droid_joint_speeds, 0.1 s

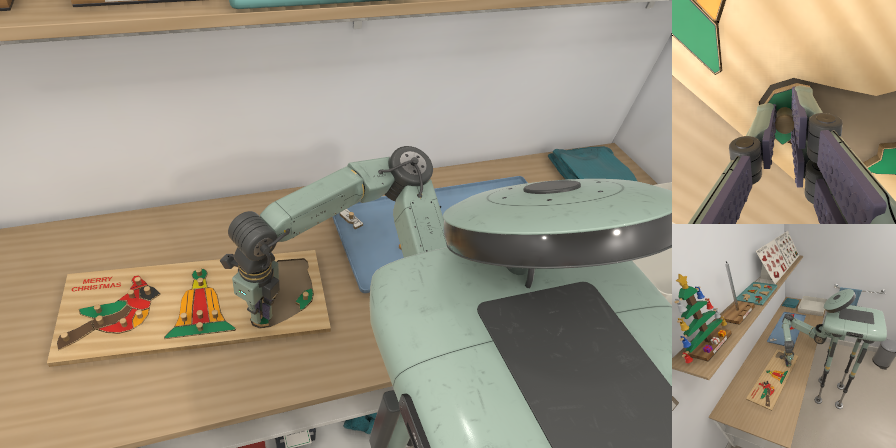R joints 11 106 -79 124 -71 89 72, 455 311 44, 0 0 -100, 67 -74 0, 11. Torso joints 506. Base. Camera -183 368 976, 66 -22 -72, -26 -96 6

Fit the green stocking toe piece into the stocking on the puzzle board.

[0.00, -0.02, -0.04, 0.02, -0.04, -0.03, 0.01, 0.94, 0.000, 0.000, 0.000, 0.00]
